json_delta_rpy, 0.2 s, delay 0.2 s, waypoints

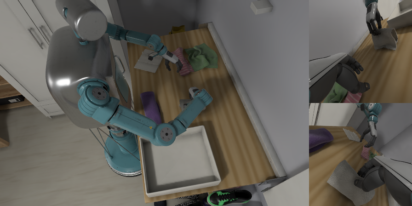R 489 -84 887, 1 5 -100, 7 100 5, 8, tips 16 38 123, 21 60 125, 5 61 125. L 438 169 893, 6 -9 -99, -86 50 -10, 40, tips 15 -20 124, 21 -75 125, 4 -74 125. Base. Camera 252 -715 1915, 2 55 -84, 98 -19 -11

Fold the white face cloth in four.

{"right": {"position": {"x": 0.8, "y": -0.5, "z": 0.3}, "rotation": {"roll": 0.0, "pitch": 0.0, "yaw": -0.5}, "grip": 0.00, "thumb": {"thumb_x": 1.2, "thumb_y": 14.1, "thumb_z": -5.3}, "index": {"index_x": -0.6, "index_y": -9.5, "index_z": -3.3}, "middle": {"middle_x": 0.1, "middle_y": -5.7, "middle_z": -2.3}}, "left": {"position": {"x": 0.8, "y": 0.0, "z": 0.4}, "rotation": {"roll": 0.0, "pitch": -0.1, "yaw": 0.5}, "thumb": {"thumb_x": 0.2, "thumb_y": 0.0, "thumb_z": 0.0}, "index": {"index_x": 0.0, "index_y": -0.1, "index_z": 0.0}, "middle": {"middle_x": 0.0, "middle_y": -0.1, "middle_z": 0.0}}, "base": {"forward": -0.5, "left": -0.1, "turn_left": 0.0}}
